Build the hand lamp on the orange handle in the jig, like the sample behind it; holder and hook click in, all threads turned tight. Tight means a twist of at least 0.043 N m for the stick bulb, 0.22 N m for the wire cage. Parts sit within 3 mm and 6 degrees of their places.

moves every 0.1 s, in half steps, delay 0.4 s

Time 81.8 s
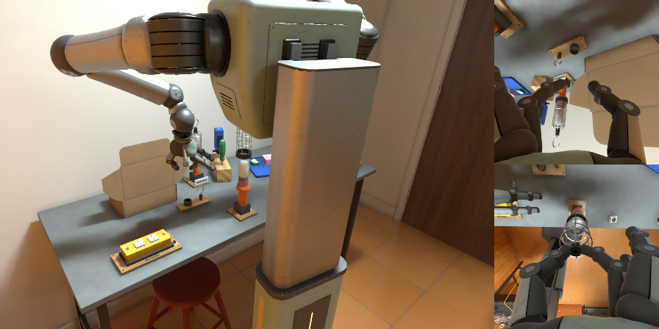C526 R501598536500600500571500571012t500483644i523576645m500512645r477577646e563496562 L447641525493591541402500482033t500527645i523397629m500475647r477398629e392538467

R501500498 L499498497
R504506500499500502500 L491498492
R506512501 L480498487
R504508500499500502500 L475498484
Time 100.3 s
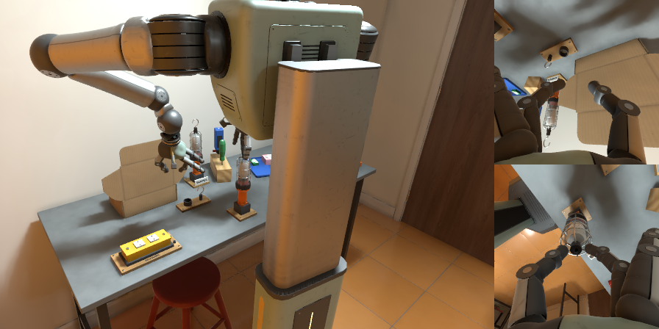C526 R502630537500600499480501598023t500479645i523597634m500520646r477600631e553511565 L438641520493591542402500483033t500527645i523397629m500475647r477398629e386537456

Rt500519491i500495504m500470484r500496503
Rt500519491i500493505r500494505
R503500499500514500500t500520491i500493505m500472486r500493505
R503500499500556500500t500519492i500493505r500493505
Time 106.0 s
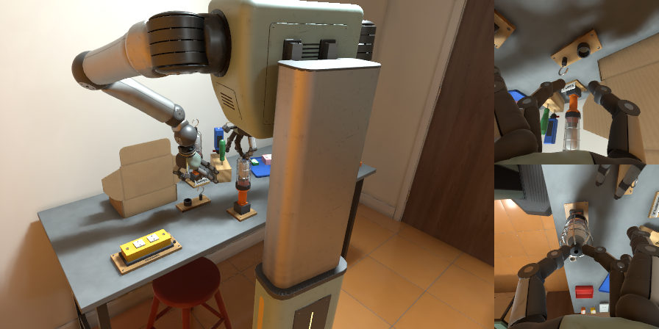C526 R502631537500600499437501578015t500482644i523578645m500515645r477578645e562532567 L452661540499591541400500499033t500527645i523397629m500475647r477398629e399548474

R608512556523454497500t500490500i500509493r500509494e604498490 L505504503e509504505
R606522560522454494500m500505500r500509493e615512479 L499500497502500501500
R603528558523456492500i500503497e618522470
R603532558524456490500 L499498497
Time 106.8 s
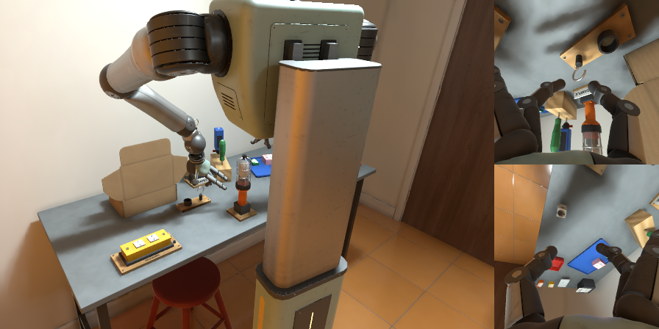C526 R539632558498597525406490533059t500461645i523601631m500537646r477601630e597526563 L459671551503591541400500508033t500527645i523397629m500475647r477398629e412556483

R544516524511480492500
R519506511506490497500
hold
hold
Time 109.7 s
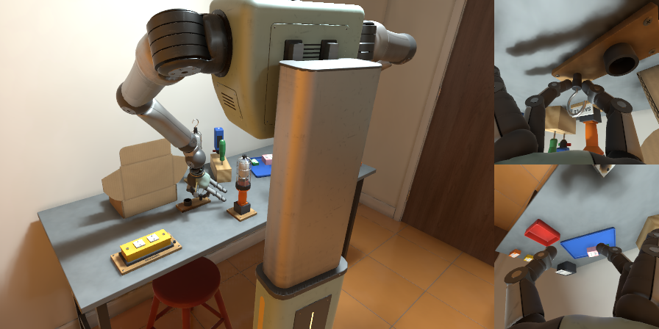C526 R563641572498591542400500495059t500460645i523600632m500537646r477602629e629532542 L458688555503591540400500508012t500516645i523397629m500486647r477399631e421568484

L499474497i500506505r500508506
L499460497i500506505r500506505e483472506
L499452497i500507505r500507504e479466504
L499454497i500507505e482470504
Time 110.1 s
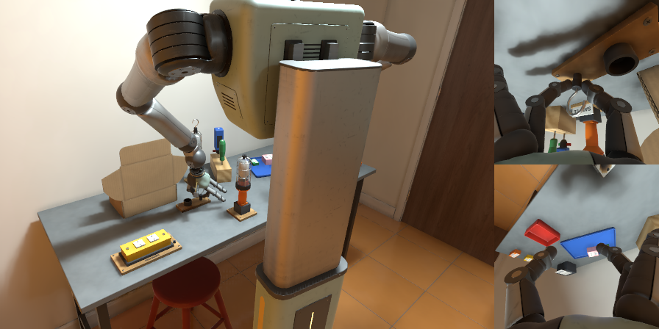C526 R563641572498591542400500495059t500460645i523600632m500537646r477602629e629532542 L458688555503591540400500508010t500515645i523401632m500487646r477401632e421567484

L497468496i500504503r500502501
L499484497i500504503r500497498
L499494497i500502501
Li500501500
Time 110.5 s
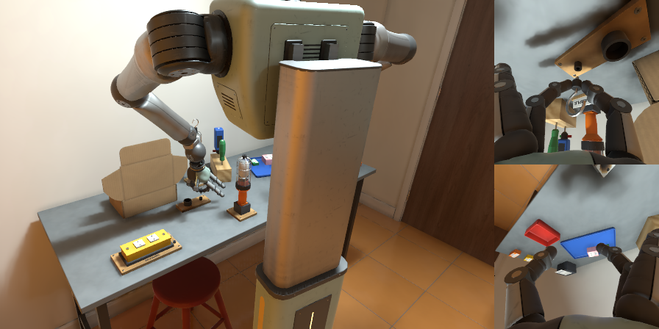C526 R563641572498591542400500495059t500460645i523600632m500537646r477602629e629532542 L458680555503591541400500508010t500515645i523407637m500487646r477409639e417562485

hold
hold
hold
hold
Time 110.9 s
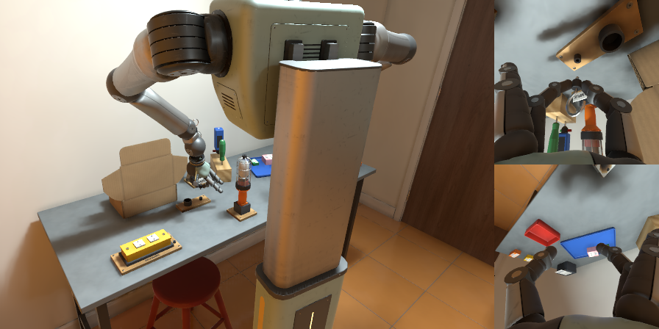C526 R563641572498591542400500495059t500460645i523600632m500537646r477602629e629532542 L458676555503591540400500508010t500515645i523412641m500487646r477415643e415559485

hold
L497498496
hold
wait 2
L499480493
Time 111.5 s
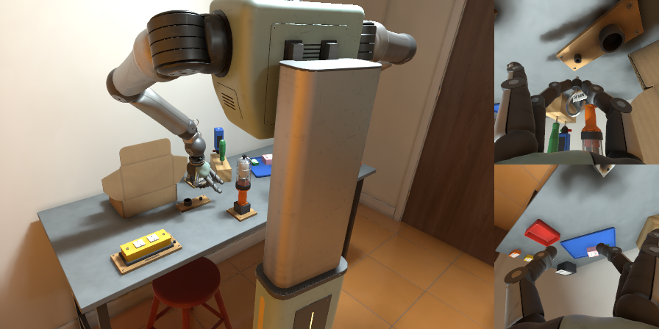C526 R563641572498591542400500495059t500460645i523600632m500537646r477602629e629532542 L458676555503591540400500508010t500515645i523417644m500487646r477414642e415559485

L498454487
L495424481501498498500
L495400472e455438486
L495386468500498500500e455426486
L498380467498498499500e460428485
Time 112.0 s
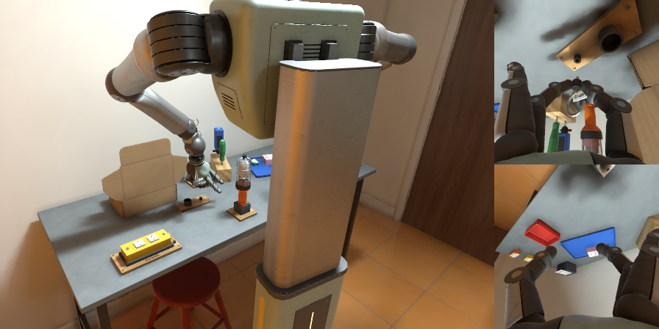C526 R563641572498591542400500495059t500460645i523600632m500537646r477602629e629532542 L458674554503592540400500508010t500515645i523417644m500487646r477414642e414558484

L503380463498496499500e466432483
L511380460e473432487
L527386456499496497500e490434497
L545398452e506442510
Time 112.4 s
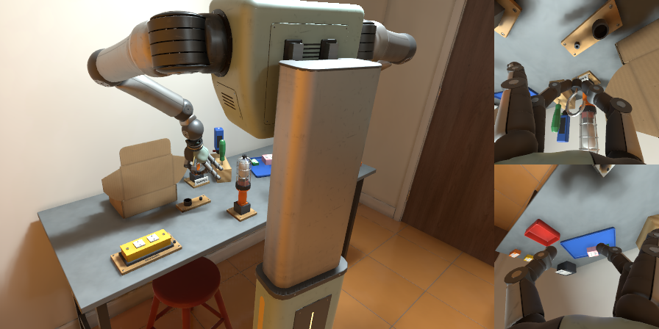C526 R563641572498591542400500495059t500460645i523600632m500537646r477602629e629532542 L457654549503591541400501506010t500515645i523417644m500487646r477414642e404546481

L571422448498496499500e530456537
L594452447e556474564
L613480453500496500500e585492582
Re498500503 L619500468e605506586
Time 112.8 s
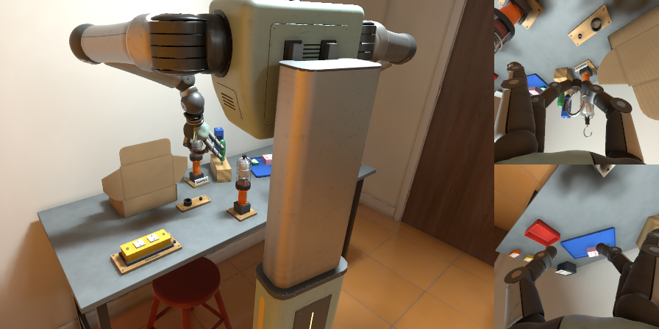C526 R563641572498591542400500495059t500460645i523600632m500537646r477602629e629532542 L460628540503591541400502504010t500515645i523417644m500487646r477414642e398531478

L612516496498498499500e605520575
L599526519499498497500e598528555
L568520529501498498500
L536518525500498500500
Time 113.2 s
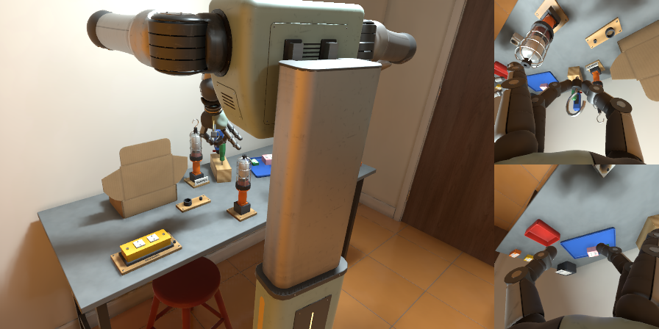C526 R563641572498591542400500495059t500460645i523600632m500537646r477602629e629531543 L479617530503591541400503501010t500515645i523417644m500487646r477414642e410524490

L515508515
hold
L499498497
L499498497501500498500
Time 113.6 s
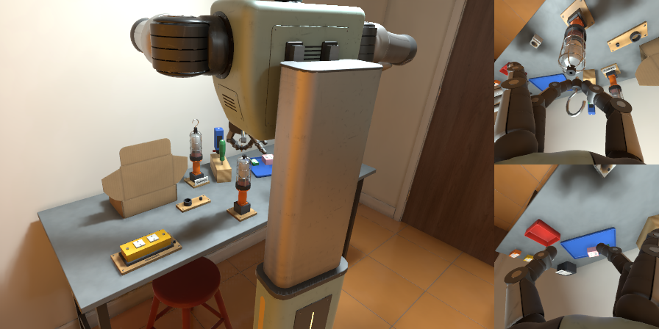C526 R564642572498591542400500495059t500460645i523600632m500537646r477602629e629533542 L501622533503592540400503500010t500515645i523417644m500487646r477414642e430529502

hold
hold
L499508497500512500500
L498516499498520499500
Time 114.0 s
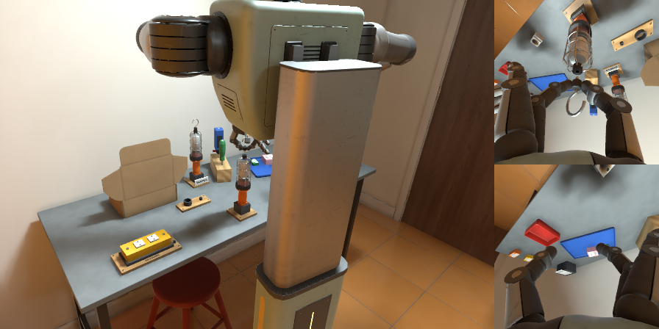C526 R563641572498591542400500495059t500460645i523600632m500537646r477602629e629532542 L502623535503592540400503499010t500515645i523417644m500487646r477413642e433530503

L496510500499514497500
L497502498
L499508497
L502514497
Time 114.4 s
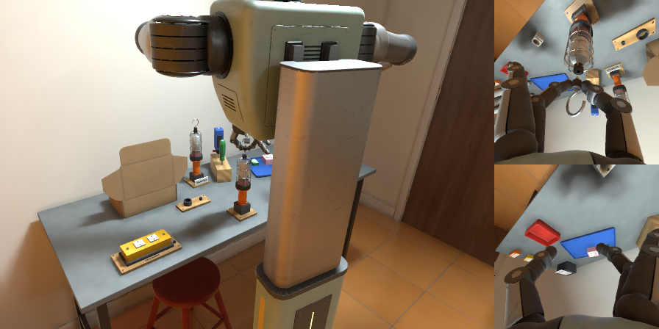C526 R563641572498591542400500495059t500460645i523600632m500537646r477602629e629532542 L503624535504592540400504503010t500515645i523417644m500487646r477413642e431531503

hold
L499502497
hold
hold
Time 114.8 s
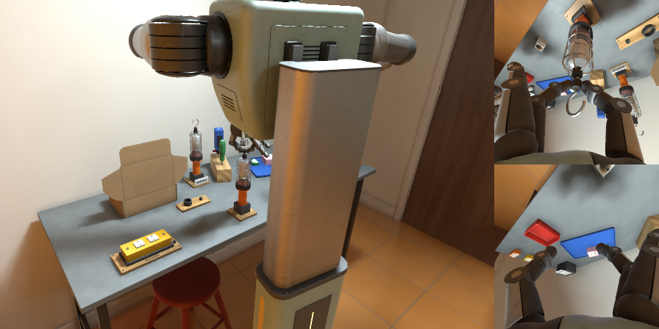C526 R563641572498591542400500495059t500460645i523600632m500537646r477602629e629532542 L502626536508592539401505509010t500515645i523417644m500487646r477413642e428533501

L497500496t500495498i500495497m500508497r500499499
L499502497t500498499i500498499m500503499r500499500
L499502497t500501500i500500501m500499500
L499500497499502502500r500499499
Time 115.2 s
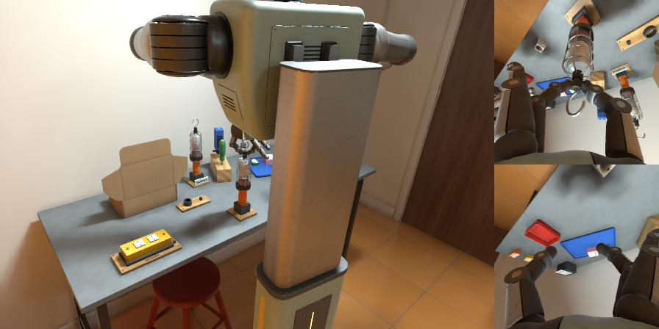C526 R563641572498591542400500495059t500460645i523600632m500537646r477602629e629532542 L503627536508592539401505509010t500515645i523417644m500487646r477413642e428534501

Lt500501500m500499500
L499496497499504502500t500501500i500501501m500499500
L499490497489526512500t500504500i500496498m500497500r500496497
L500482500476552523500t500505500i500490494m500495500r500493495
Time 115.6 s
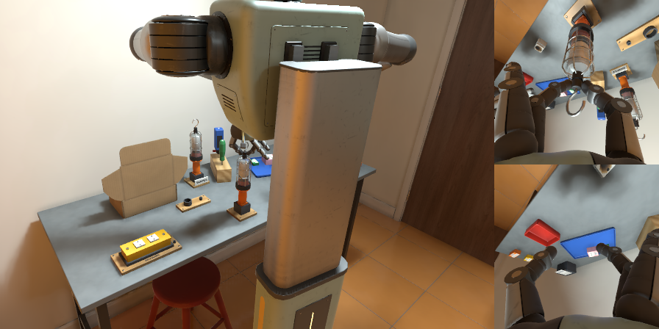C526 R563641572498591542400500495059t500460645i523600632m500537646r477602629e629532542 L502628536508592539401505509011t500515645i523416643m500486646r477414642e428534501

L502478501469566526500r500488492e539446520
L502480501468566521500t500498500i500483487m500502500r500486489
L502486501465568517500t500497499i500487490m500505499r500490492
L500494500468564512500t500493498i500492494m500510497r500499499
